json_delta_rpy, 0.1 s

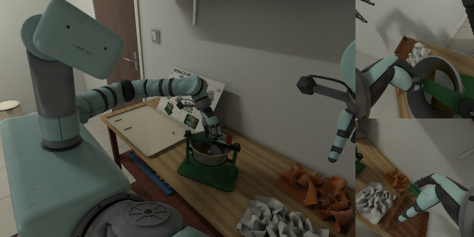R 441 -347 397, 0 0 -100, 100 0 0, 81, tips 13 -10 103, 18 89 104, 3 89 105. L 519 23 183, 9 -7 -99, 13 99 -5, 14, tips 12 -22 104, 17 -46 106, 3 -50 105. Base. Camera 8 -380 629, 56 66 -50, 76 -65 0

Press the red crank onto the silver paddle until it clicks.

{"left": {"position": {"x": 0.2, "y": -0.5, "z": -1.9}, "grip": 0.00, "thumb": {"thumb_x": 0.4, "thumb_y": -4.5, "thumb_z": -3.0}, "index": {"index_x": -0.2, "index_y": 3.2, "index_z": -1.5}, "middle": {"middle_x": 0.0, "middle_y": 1.5, "middle_z": -0.5}}}
